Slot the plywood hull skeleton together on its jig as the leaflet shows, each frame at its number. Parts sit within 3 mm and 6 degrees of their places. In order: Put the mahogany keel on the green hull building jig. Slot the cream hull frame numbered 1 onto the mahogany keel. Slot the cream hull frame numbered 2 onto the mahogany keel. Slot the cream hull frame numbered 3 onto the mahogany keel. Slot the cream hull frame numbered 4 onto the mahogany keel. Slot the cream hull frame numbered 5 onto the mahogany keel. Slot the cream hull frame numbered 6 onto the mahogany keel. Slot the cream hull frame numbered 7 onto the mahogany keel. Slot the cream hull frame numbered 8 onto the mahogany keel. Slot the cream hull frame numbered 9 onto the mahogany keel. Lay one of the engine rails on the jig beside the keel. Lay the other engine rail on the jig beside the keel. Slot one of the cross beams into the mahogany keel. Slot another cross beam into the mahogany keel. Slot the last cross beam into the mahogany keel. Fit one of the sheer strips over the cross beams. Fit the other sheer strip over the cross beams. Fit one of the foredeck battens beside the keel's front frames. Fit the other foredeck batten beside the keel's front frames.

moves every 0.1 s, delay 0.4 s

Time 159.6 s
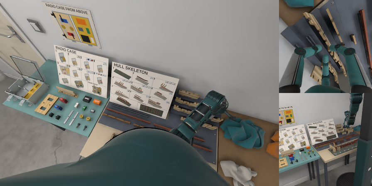C558 R604681333503599510402505481026t500479653i518511653m481511653e537634279

R499518499499500500500
R499522499
R500520500
R500516500
R500511500
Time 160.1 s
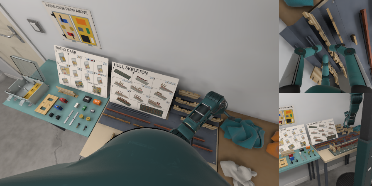C558 R603685333503599510402505481026t500479653i518511653m481511653e536634278

R500506500
hold
hold
hold
Rt500509500i491495498m508496500
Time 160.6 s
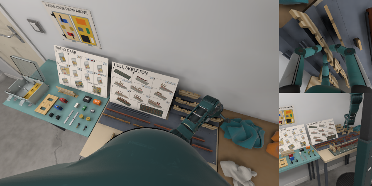C558 R603692333503600509402505481026t500479653i518511653m481511653e536634278

hold
Ri490494498m507496500
Ri490494498
Rt500503499i490494497m503498499
Rt500504499i489494496m505497499
Rt500506498i489493494m507496497
Rt500507497m509495496
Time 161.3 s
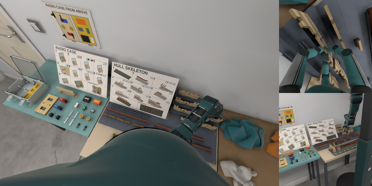C558 R603692333503600509402505481011t500486653i511506652m487507653e536634278

Rt500508496m510494494
Rm511494493
hold
hold
R500493500
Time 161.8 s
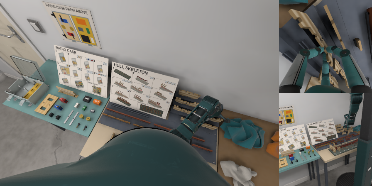C558 R603692333503600509402505481008t500488653i510506653m489506653e536634278

R500484499500499499500
R498479493499496497500
R493479484496493493500
R479483474493489489500
R464487467491485486500
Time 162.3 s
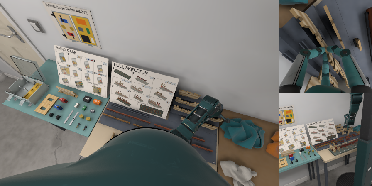C558 R603690332504599509402505481005t500490651i511507653m492505651e536634278

R450492467490483485500
R442496471489484486500
R439500474488485487500
R438502476488485489500
R438502478487485491500
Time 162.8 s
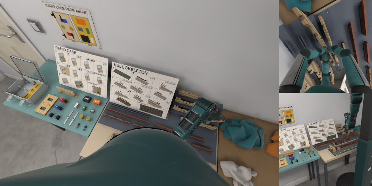C558 R590680319524597501412522458004t500491651i511507653m492504651e518644263

R438502479486486493500
R437502479485486495500
R438501479485486498500
R439501479486485502500
R439501478487485505500
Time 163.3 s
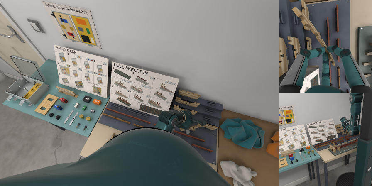C558 R561680306543590490430526433004t500491651i512507654m492504651e501646238

R439502476488484508500
R440502475489483512500
R440502473490480516500
R442503470493478518500
R445504468496476520500
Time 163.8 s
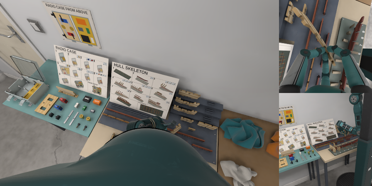C558 R528680294548586482453508412004t500491651i512507654m493504651e511644226

R450505467499476521500
R458506471501479519500
R466506476502482515500
R476507484502487511500
R484507490502493507500
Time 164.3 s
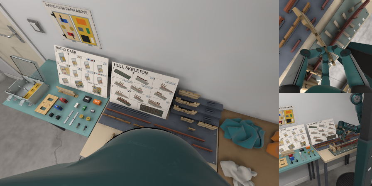C558 R498681279528595488493490401004t500491651i512507654m493504651e531639226

R491505495501497504500
R497502498
hold
hold
hold
